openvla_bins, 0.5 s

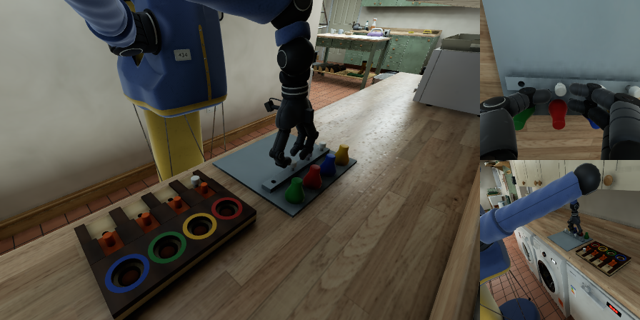R 145 -1 636, 10 84 53, 72 -43 54, 28, tips 0 -26 159, 15 24 160, -15 24 160. Camera 1310, 1 -84 -54

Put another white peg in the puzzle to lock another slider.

128 138 135 128 128 128 25 128 134 128 128 124 128 128 124 128
